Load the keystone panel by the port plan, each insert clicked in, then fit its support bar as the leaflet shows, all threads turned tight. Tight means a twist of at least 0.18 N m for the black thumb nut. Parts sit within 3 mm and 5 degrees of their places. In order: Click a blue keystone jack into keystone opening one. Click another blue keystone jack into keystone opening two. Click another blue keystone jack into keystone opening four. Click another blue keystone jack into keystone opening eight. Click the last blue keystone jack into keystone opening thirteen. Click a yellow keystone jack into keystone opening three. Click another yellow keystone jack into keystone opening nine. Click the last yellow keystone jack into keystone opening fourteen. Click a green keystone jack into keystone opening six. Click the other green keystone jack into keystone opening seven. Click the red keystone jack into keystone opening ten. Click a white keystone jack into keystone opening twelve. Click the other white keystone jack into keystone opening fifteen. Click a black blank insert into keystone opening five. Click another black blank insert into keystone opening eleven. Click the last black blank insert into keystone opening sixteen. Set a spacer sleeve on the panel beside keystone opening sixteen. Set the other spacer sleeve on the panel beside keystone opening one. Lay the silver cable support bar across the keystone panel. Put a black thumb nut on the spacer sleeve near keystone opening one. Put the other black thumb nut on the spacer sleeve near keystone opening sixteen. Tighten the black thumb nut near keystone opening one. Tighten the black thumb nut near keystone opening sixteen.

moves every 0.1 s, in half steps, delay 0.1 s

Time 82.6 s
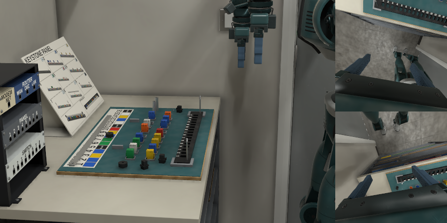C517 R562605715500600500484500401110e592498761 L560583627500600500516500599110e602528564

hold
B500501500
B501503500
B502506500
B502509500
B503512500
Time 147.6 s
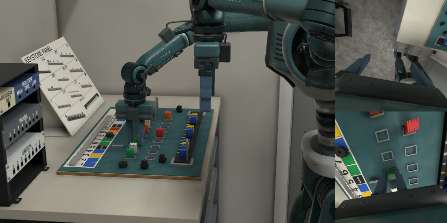C517 R472648638499600500599501486021e528563678 L517583520500600500514500599110e560528458

hold
R500496500
R500484500
R507470502
R538462507
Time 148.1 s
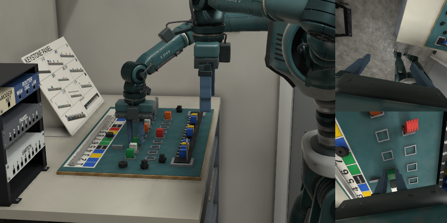C517 R472646638499600500599501486021e529561679 L517583520500600500514500599110e560528458

R571462513
R593480517e541468563
R602502518e547482561
R607516519e549492554 Le501498502
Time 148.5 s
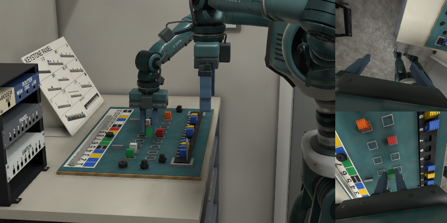C517 R487640640498600500599502486021e538555692 L517583520500600500514500599110e560528458

R604518517e547498548
R590512513e542500539
R568506510e532498528
R537504505
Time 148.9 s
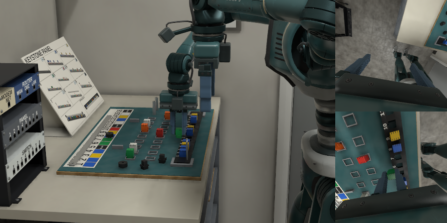C517 R508643644498600500599502486021e547554701 L517583520500600500514500599110e560528458

R511502503
hold
R500500500
R500500500
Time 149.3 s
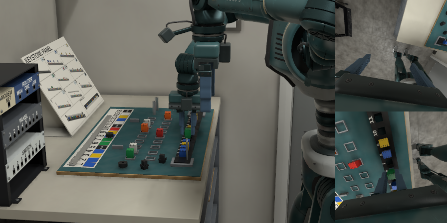C517 R511643644498600500599502486021e547554701 L517583520500600500514500599110e560528458

R500506500
R500512500
R500518500
R498522501
R500528500
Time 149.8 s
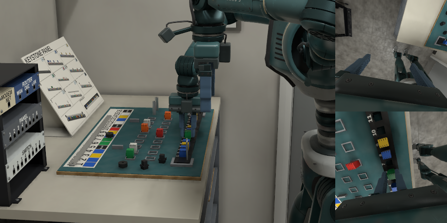C517 R511646644498600500599502486021e547556701 L517583520500600500514500599110e560528458

R500530500
R500526500
R501524502
R501514502499500498500
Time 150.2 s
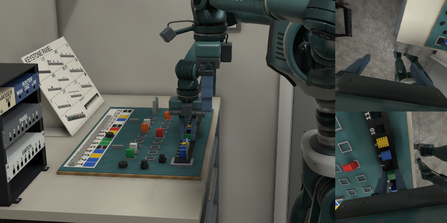C517 R511648644498600500599502486021e546557701 L517583520500600500514500599110e560528458

R501506502
R500502500
hold
hold
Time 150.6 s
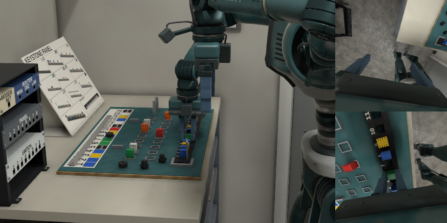C517 R511648644498600500599502486021e547557701 L517583520500600500514500599110e560528458

hold
R500502500500500500514
hold
hold
hold
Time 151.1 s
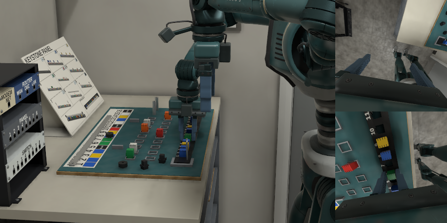C517 R511648644498600500599502486034e547557701 L517583520500600500514500599110e560528458

R500494500
R500468500
R495440497
R473430481e488466487
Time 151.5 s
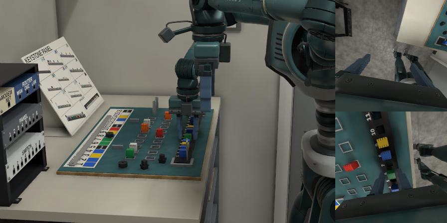C517 R511643644498600500599502486035e548554702 L517583520500600500514500599110e560528458

R447440464e464468467
R425470448e443488445
R412502442e431510428
R409522439499500498500e433522421
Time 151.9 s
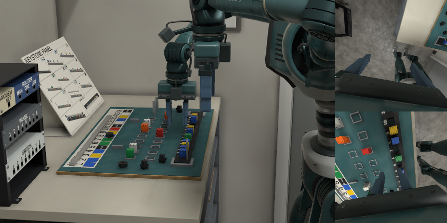C517 R498634636499600500599501486035e537551691 L517583520500600500514500599110e560528458

R409528439
R409528437
R412526440
R425518448
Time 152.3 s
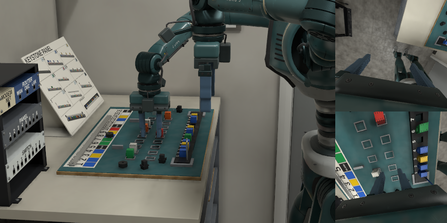C517 R479639622500600500599500486035e525558672 L517583520500600500514500599110e561528458

R441512460
R466506477
hold
hold
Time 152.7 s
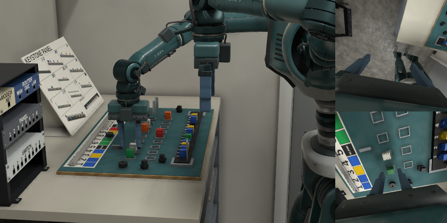C517 R469641615500600500599500486035e522562662 L517583520500600500514500599110e561528458

hold
R498514501501500502500
R498528501
R500532500
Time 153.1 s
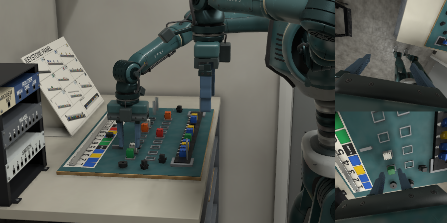C517 R469643615499600500599501486035e522563662 L517583520500600500514500599110e560528458

R499528498
R499516498
R500506500
hold
